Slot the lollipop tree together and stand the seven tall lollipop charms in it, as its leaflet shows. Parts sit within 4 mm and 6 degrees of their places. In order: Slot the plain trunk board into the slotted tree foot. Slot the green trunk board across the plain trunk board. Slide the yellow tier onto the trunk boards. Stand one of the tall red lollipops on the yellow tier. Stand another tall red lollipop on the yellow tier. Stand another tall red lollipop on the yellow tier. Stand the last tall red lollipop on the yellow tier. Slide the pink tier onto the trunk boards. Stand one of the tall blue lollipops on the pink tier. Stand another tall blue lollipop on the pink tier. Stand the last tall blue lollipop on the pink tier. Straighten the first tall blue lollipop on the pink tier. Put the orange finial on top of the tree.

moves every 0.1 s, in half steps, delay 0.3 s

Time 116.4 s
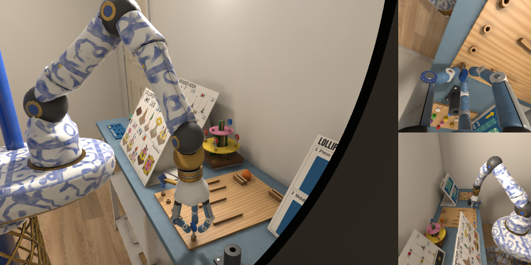C521 R496622395506600503588493548022t500481647i516509647m484509646e453496425

Rt500505500i495497500m504498500
Rt500501500i497499500m504498500
Rt500503498i496498497m503498498
Rt500504498i495497497m505497497
Ri495497497
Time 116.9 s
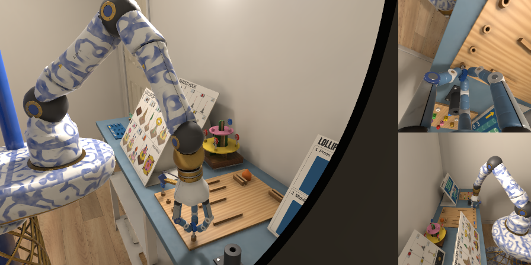C521 R496622395506600503588493548015t500485647i513507647m487508647e453496425

Ri496497498
hold
Rm504497498
R500496500
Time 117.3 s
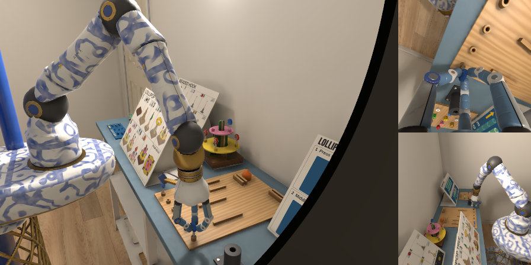C521 R496622395506600503588493548013t500485647i512507646m488507646e453496425

R500482500
R501468503
R504456512500502500500
R506450528
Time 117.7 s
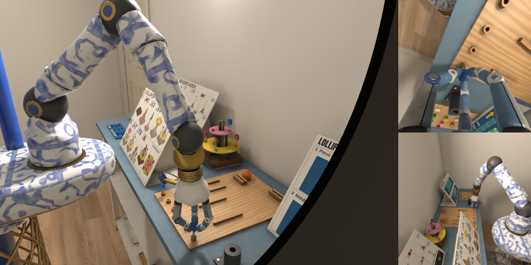C521 R496622395506600503588493548012t500485647i512507646m488507646e453495425

R513442561
R520438592499502502500
R524442613
R528450621501502503500
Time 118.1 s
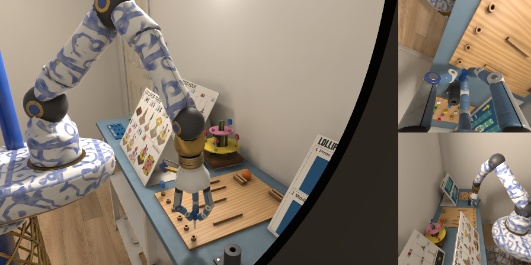C521 R497613398506600503588493547012t500485647i512507646m488507646e448491429

R528456621501502503500
R527460622499502502500e481496564
R528460625499502502500e484500562
R529460623
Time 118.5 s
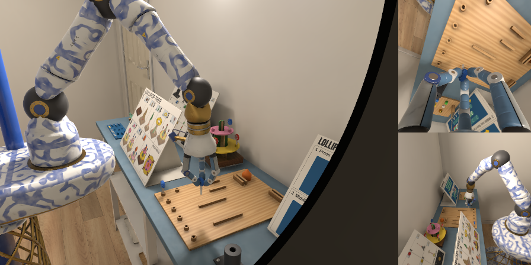C521 R502601421506600503589494546012t500485647i512507646m488507646e441485442

R530460621501502503500
R528460625501504503500
R529462623499504502500
R530460621
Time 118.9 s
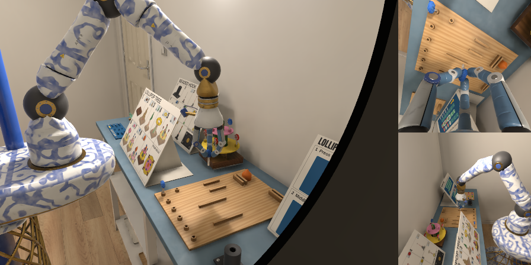C521 R508592448504600502590495544012t500485647i512507646m488507646e438484455

R531460624500502500500
R530460626
R530462626501502503500
R531466624
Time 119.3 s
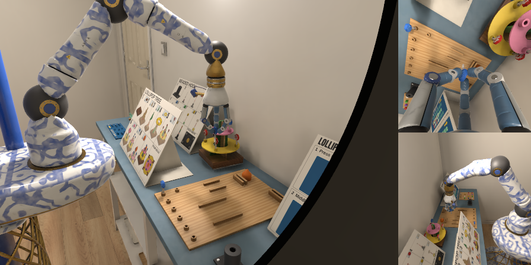C521 R514583475503600501591497542012t500485647i512507646m488507646e438488466

R530478621500502500500
R527492616
R518520595502502501500
R511548565
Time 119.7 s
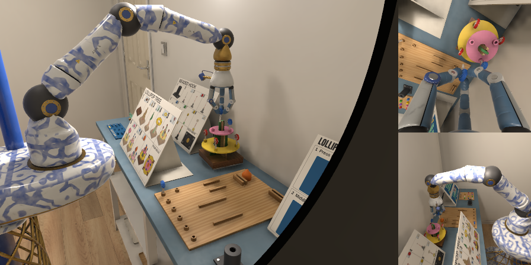C521 R520574503501600501591499541012t500485647i512507646m488507646e443499476

R505554532
R500546511
R500526500
R501508498
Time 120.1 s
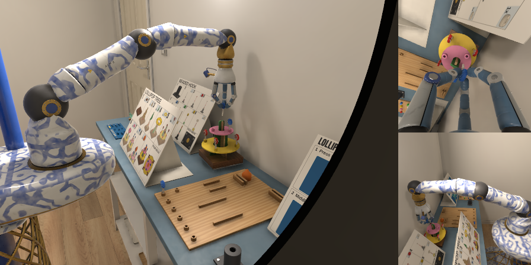C521 R523578523500600500592500539012t500485647i512507646m488507646e452517484

hold
hold
hold
hold
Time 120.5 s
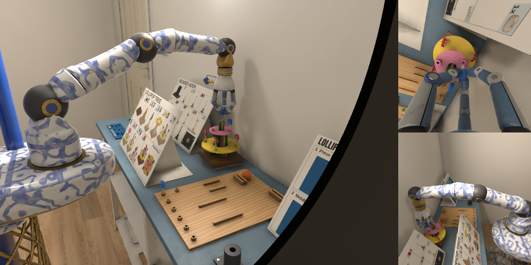C521 R523584525501600501592499539012t500485647i512507646m488507646e452518485

R499502502497496497500
R497504503496492494500t500504498i497497498m503497498
R495506502
R497506501499496497500
R500506500
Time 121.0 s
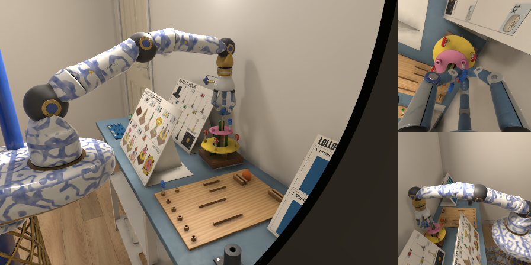C521 R523585525502600500591498540012t500485647i512507646m488507646e451518485

R499504502
R500506500
R500508500
R500508500
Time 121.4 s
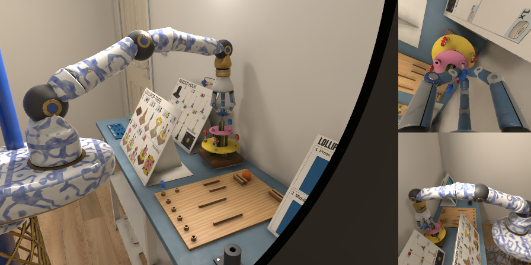C521 R523586525504600499590497544012t500485646i512507646m488507646e450516486

R500508500
R500506500
R498506499
R498504499
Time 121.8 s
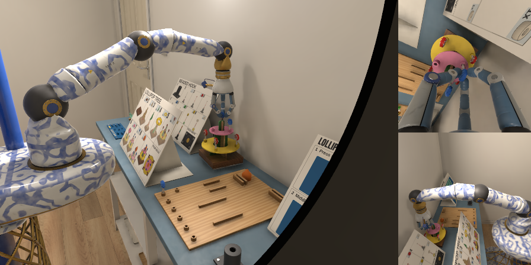C521 R523588525504600499590497544012t500485646i512507646m488507646e450517486

R500502500
hold
hold
hold
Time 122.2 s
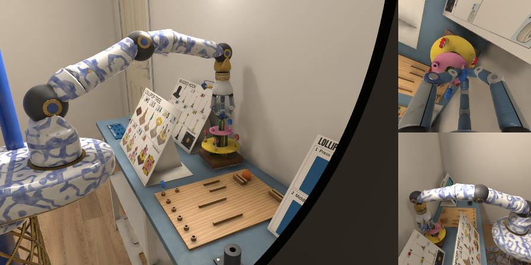C521 R522589525504600499590497544012t500485646i512507646m488507646e449517487

Rt500502499i499499499m502499499
Rt500501500i499500500m501500500
Rt500499500i501500500m499500500
Rt500498500i501501500m498501500
Rt500497500i502501500m498501500
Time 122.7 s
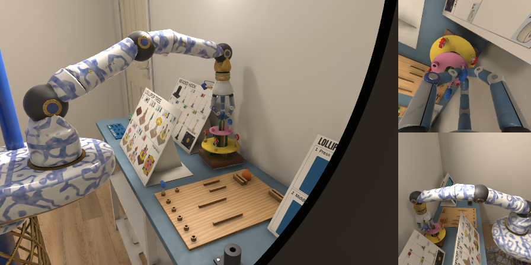C521 R523589525504600499590497544013t500485647i513507646m488507646e450517487

Rt500497500i503501500m497501500
Rt500497500i503502500m497501500
Rm498501500
hold
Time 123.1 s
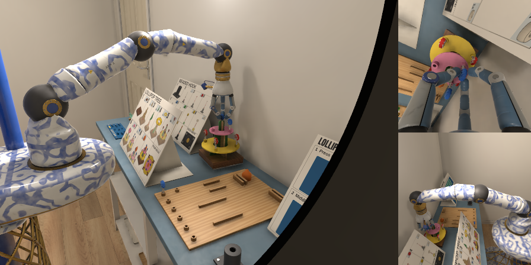C521 R523589525504600499590497544017t500483647i514508646m486508646e450517487

Ri501501500m499501500
hold
hold
hold
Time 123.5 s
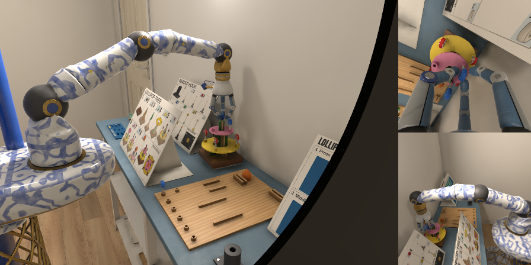C521 R523589525504600499590497544022t500480647i517509646m484509646e450517487

hold
hold
R500480500t500498500i501501500m499501500
R501462498i502501500m498501500
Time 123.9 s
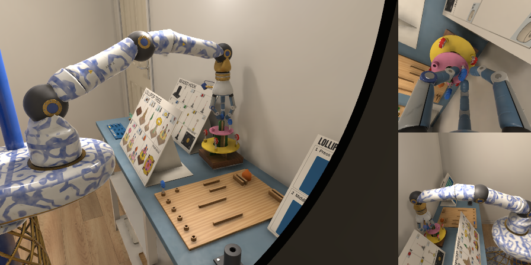C521 R523589525504600499590497544023t500480647i517510646m483510646e450517487

R498456495
R496458488
R485468462e475452492
R473478431
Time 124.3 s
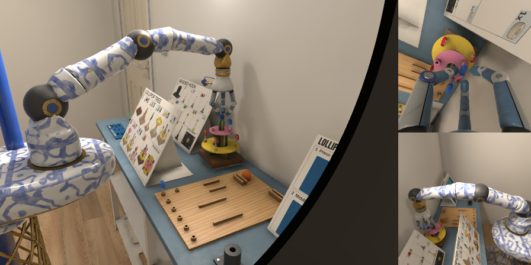C521 R523584525504600499590497544026t500479647i518511646m482510646e450516486

R460492405499500502500
R456504388499498502500
R453512378499498504500
R450514377499498504500
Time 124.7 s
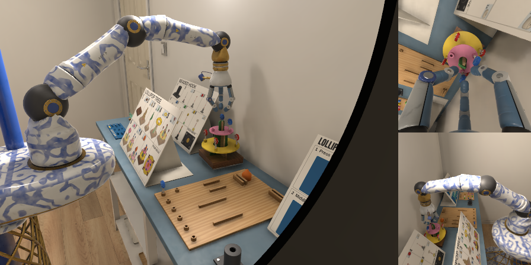C521 R519578515504600499590496544028t500478647i519511647m481511646e444505483

R449516379
R444518381499498504500
R437522387500498504500
R430530395
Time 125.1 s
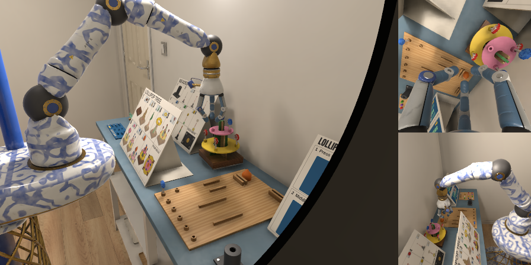C521 R509581488503600500589497545028t500478647i519511647m481511646e434489472

R426544404
R424558414499498504500
R421570428e494492483
R418578440
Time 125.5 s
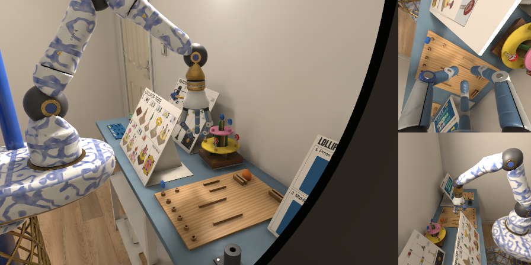C521 R496586467502600500589498546028t500478647i519511647m481511646e427479460

R424578457499500502500
R435576468
R457560483
R479540494
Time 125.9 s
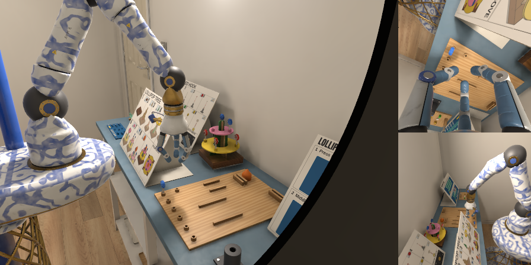C521 R477603449501600500589499547028t500478647i519511646m481511646e425477455

R494520500
hold
hold
hold
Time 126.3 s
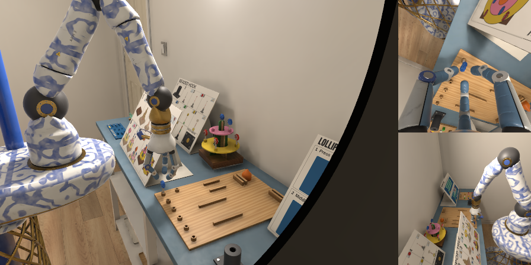C521 R469614446500600500588500547028t500478647i519511646m481511646e431479454

hold
R500510500500498500500
R500520500t500502500i498499500m502499500
R500526500502498501500t500503499i496498499m504498499
R500528500t500502500i498499500m502499500
